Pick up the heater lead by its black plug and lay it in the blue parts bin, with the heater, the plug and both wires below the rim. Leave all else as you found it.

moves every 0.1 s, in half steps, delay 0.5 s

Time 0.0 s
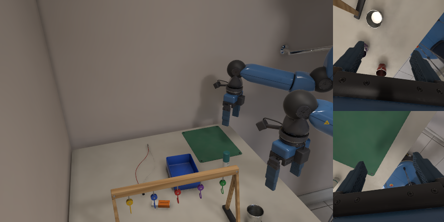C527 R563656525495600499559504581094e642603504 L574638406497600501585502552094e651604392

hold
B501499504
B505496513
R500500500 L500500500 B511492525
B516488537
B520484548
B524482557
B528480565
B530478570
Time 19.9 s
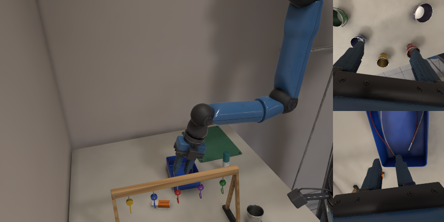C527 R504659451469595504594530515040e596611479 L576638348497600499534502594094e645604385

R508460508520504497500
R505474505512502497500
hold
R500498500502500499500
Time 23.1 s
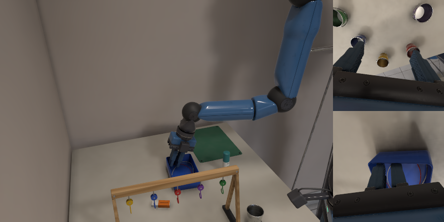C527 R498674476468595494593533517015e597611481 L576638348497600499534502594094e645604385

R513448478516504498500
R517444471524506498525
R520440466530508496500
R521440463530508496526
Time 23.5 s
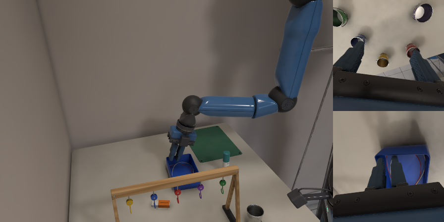C527 R499666476468595496593532517021e597611481 L576638348497600499534502594094e645604385

R520444466528508497500
R519448468526508497510
R514460476522506496500
R510474485514504498500
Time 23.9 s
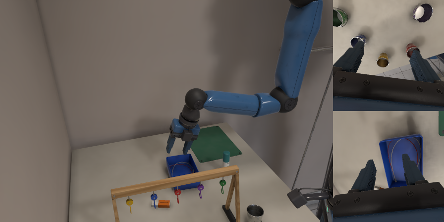C527 R502655471469595511594528518060e597611481 L576638348497600499534502594094e645604385

R507488494506502498500
hold
hold
R498500501
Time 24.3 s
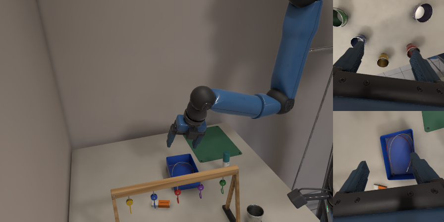C527 R506642463473590534596522518085e592610476 L576638348497600499534502594094e645604385

hold
hold
hold
hold
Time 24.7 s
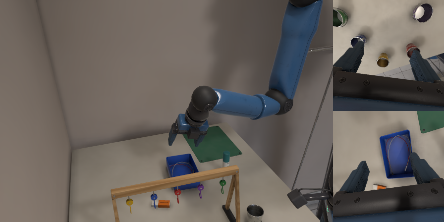C527 R507641462474589537596521517085e591610475 L576638348497600499534502594094e645604385

hold
hold
hold
hold
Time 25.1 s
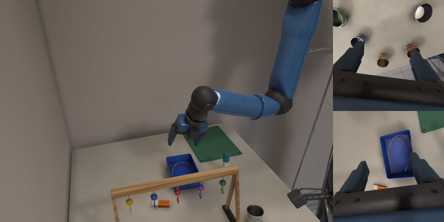C527 R507641462474589537596521518085e591610475 L576638348497600499534502594094e645604385

hold
hold
hold
hold
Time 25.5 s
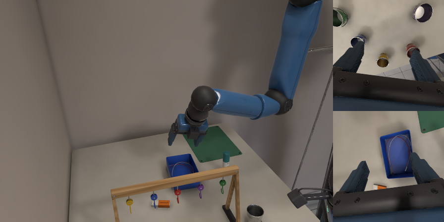C527 R507641462474589537596521518085e591610475 L576638348497600499534502594094e645604385

hold
hold
hold
hold
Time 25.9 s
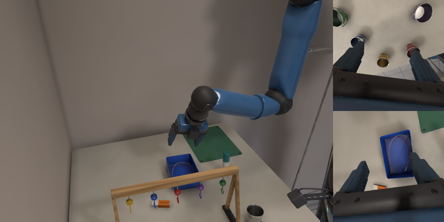C527 R507641462474589537596521518085e591610475 L576638348497600499534502594094e645604385

done
